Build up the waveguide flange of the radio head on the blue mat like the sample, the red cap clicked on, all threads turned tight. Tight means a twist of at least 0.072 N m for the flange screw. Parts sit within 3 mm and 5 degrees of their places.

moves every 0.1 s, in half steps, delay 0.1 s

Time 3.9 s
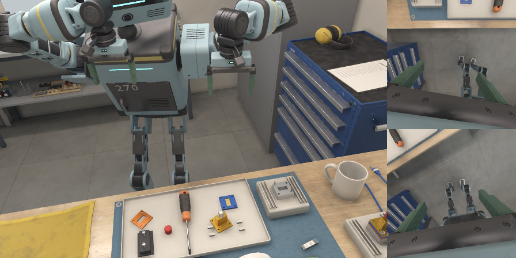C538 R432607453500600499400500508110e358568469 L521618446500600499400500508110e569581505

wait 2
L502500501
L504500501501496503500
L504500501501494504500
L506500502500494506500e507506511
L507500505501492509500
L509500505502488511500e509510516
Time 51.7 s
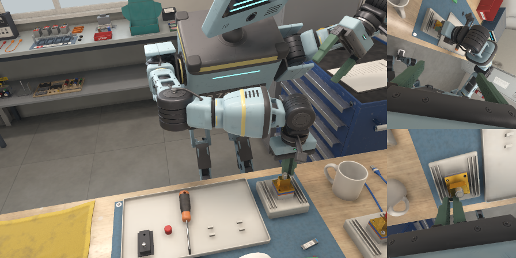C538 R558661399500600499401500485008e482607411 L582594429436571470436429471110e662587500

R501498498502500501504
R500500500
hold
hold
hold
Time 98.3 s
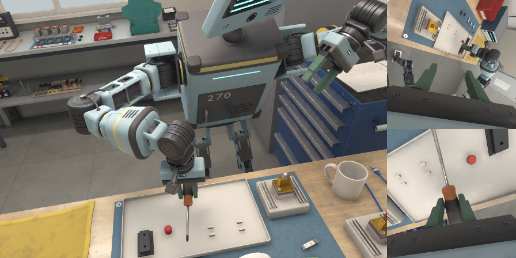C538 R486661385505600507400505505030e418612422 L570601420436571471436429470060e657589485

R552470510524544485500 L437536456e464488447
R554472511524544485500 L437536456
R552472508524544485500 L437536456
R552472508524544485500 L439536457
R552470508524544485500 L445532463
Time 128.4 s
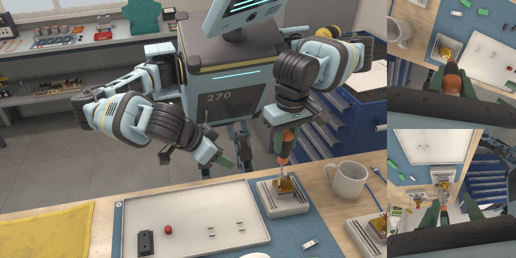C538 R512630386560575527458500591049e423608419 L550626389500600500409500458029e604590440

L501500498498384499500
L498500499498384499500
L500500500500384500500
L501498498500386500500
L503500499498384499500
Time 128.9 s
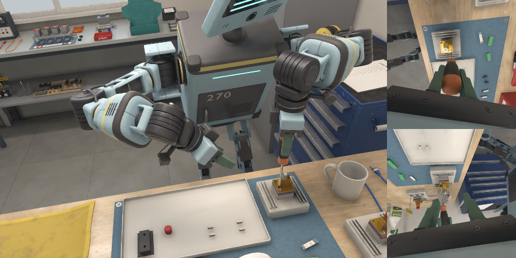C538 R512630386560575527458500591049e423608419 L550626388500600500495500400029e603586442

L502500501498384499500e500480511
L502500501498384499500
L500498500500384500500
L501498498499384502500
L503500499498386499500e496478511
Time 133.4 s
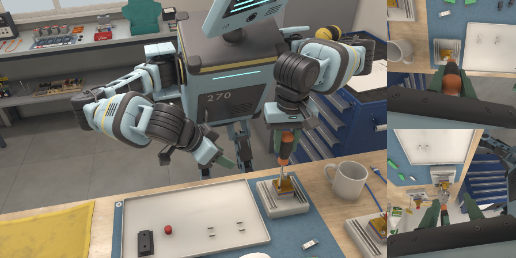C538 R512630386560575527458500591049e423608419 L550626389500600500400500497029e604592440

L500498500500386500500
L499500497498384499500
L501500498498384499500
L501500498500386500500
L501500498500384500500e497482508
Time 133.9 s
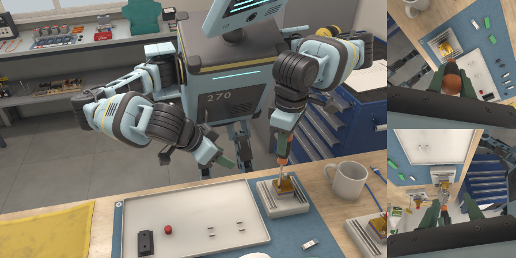C538 R512630386560575527458500591049e423608419 L549626389500600500453500412029e603588441

L499500497498384499500
L501498498498384499500
L503500499497386501500
L503500499498386499500
L502500501500384500500e495480509
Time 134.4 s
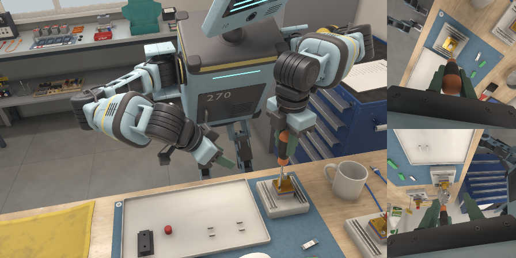C538 R512630386560575527458500591049e423608419 L550626388500600500556500417029e603584443

L500498500500384500500
L502500501498386499500
L503500499498386499500
L502500501500384500500
L502498501500382500500e493476514
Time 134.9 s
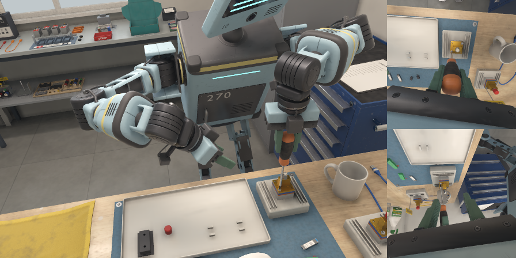C538 R512630386560575527458500591049e423608419 L550626388500600500599500510029e602579445

L502500501498384499500
L501498503498386499500
L501500503500386500500
L502500501500386500500
L502500501500392500500
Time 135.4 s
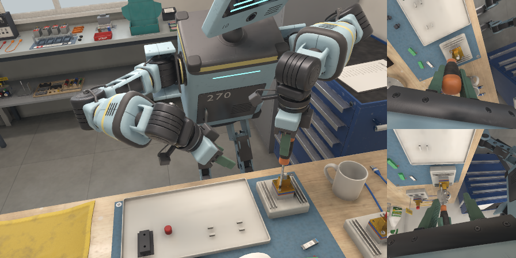C538 R512630386560575527458500591049e423608419 L550626389500600500537500593029e599573448

L500498500500432500500
L499498502500476500500
hold
hold
L501502498
hold
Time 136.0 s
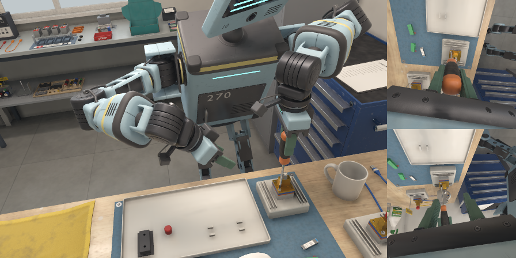C538 R512630386560575527458500591049e423608419 L550626389500600500497500600029e598571449

L499508497
L498512499500508500500
L500510500500548500500e503506497
L501506498500592500500
L499506497500612500500
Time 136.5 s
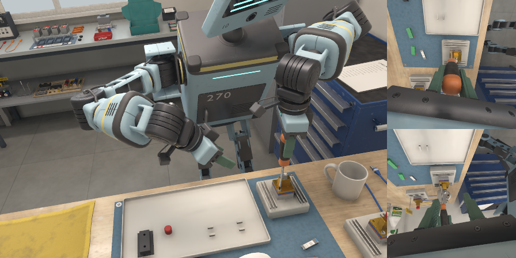C538 R512630386560575527458500591049e423608419 L550627389500600500512500599029e598572449

L499506497500618500500
L499506497500618500500
L499506497500618500500
L499506497499618502500e510516491
L499506497501620503500
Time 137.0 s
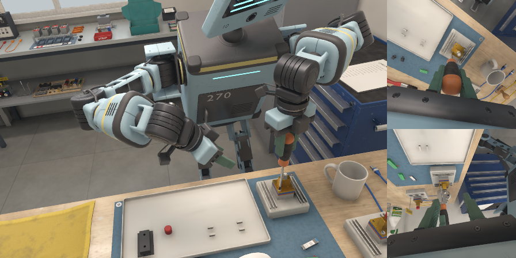C538 R512630386560575527458500591049e423608419 L550627389501600500593499537029e601578445

L499506497499618502500
L496506499499620502500
L496506499499618502500
L496506499501614503500
L501500498500476500500
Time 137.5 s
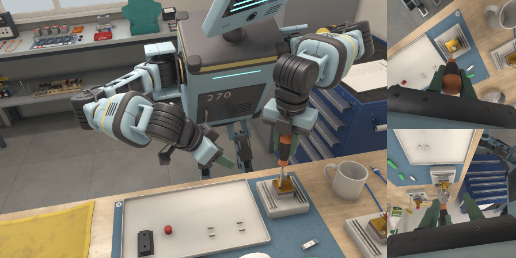C538 R512630386560575527458500591049e423608419 L550628389501600500575500434029e602583443

hold
L500500500
hold
hold
L502498501499510502500
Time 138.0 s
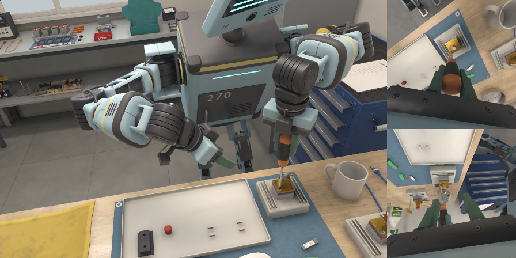C538 R512630386560575527458500591049e423608419 L550628389501600500582499442029e602583443

L502494501499520502500
L502486501499516502500
L499482502499500502500
L490484505500468500500
L480490510500438500500e482476509
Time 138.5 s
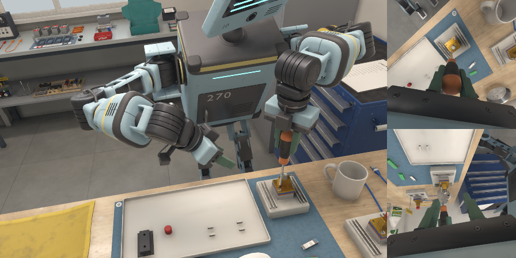C538 R512630386560575527458500591049e423608419 L550625389500600500577500436029e603582443

L477492517498416499500e487472512
L482492526498402499500e497472516
L496496535500398500500e512470521
L511498540500398500500
L524500540500396500500
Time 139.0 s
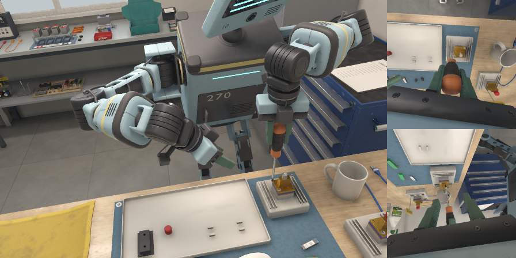C538 R512630386560575527458500591049e423608419 L546623394500600499600500507029e602575447

L533500533500396500500
L539500520500396500500
L543500509500398500500e531488520
L536502496500410500500e520498509
L527504484500422500500e511506500
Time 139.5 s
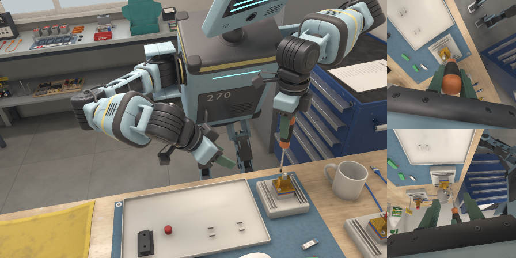C538 R512630386560575527458500591049e423608419 L554623402500600500550500586029e610569455

L517502483500444500500e506512494
L508502488500468500500e505510493
L504500495500484500500
L501498498
hold
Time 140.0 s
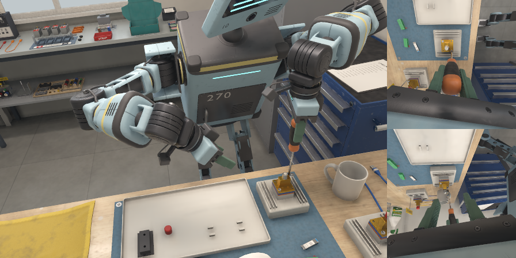C538 R512629386560575527458500591049e423608419 L559624399500600500507500600029e612570454

hold
hold
L497500501
L496504501
L496506501
L497508501
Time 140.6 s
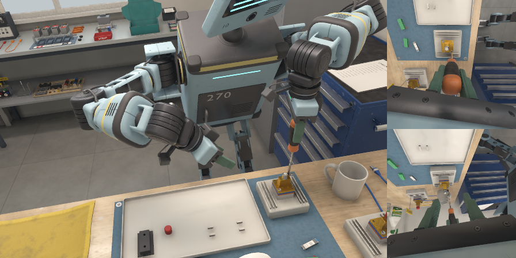C538 R512630386560575527458500591049e423608419 L558624399500600500507500600029e612570454

L500508500
L500508500
L500510500
L500510500
L500500500
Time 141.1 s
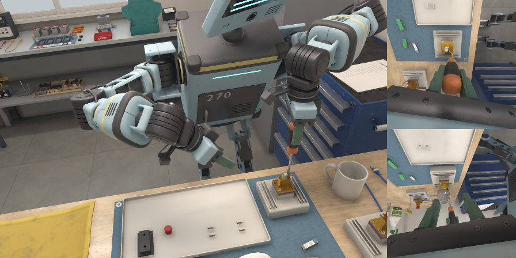C538 R512630386560575527458500591049e423608419 L558626399500600500507500600029e612571453

hold
hold
hold
hold
hold
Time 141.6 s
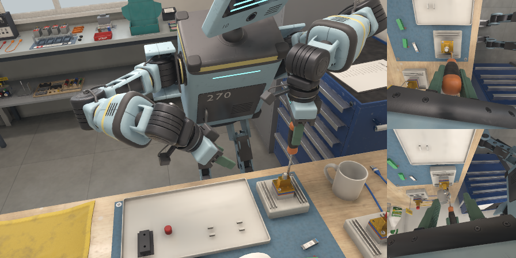C538 R512630386560575527458500591049e423608419 L558626399500600500507500600029e612571453

L502504501
L503506499500508500500
L501506498500548500500
L499508497501592498500
L499506497500614500500
L499506497502620501500
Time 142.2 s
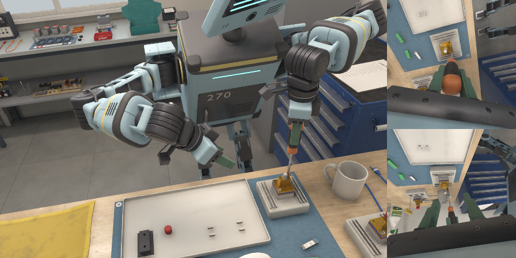C538 R512630386560575527458500591049e423608419 L558626399500600500540500592029e613574452

L499508497502618501500
L499508497500618500500e508522490
L499508497499618502500e508522490
L498506499501616503500e508524490
L498506499501618503500
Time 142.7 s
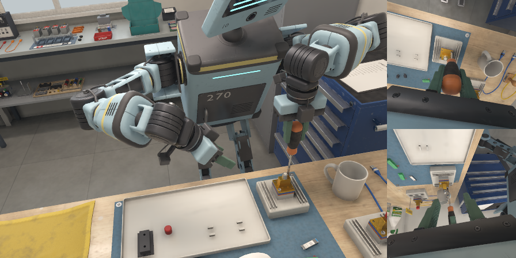C538 R512630386560575527458500591049e423608419 L558627398501600500600499505029e615580448

L496506499501618503500
L496506499501618503500
L497506501501618503500
L497506501501618504500e508520494
L497506501501618503500
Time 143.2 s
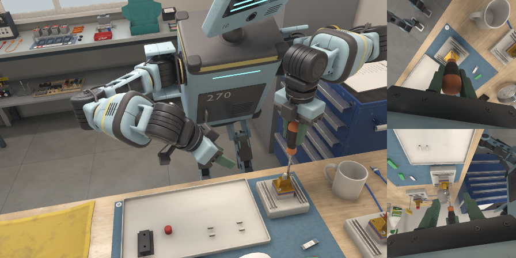C538 R512630386560575527458500591049e423608419 L558627399501600500551499414029e616586446

L497506501501618503500
L497504501501620503500
L498504499503618503500
L500504500503618503500e504516495
L499504502503618503500
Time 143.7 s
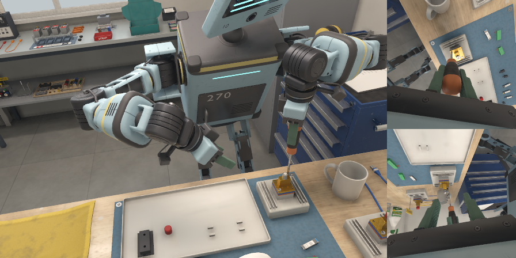C538 R512630386560575527458500591049e423608419 L558627399501600500446501416029e616591444

L499504502501618503500
L499504502501618503500
L500504500504608501500
L498496499504560501500e496500499
L498490499501504503500e500482506
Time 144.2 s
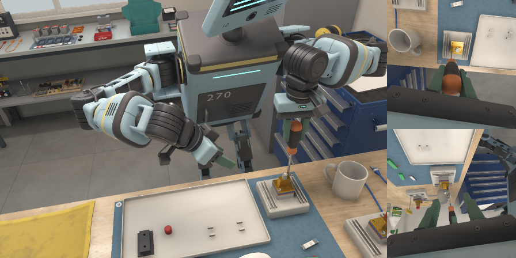C538 R512630386560575527458500591049e423608419 L558627399501600500400501507029e617595443

L497488501499446502500e501476509
L499494502499406502500
L498498499500390500500
L498502499500386500500
L498500499498386499500
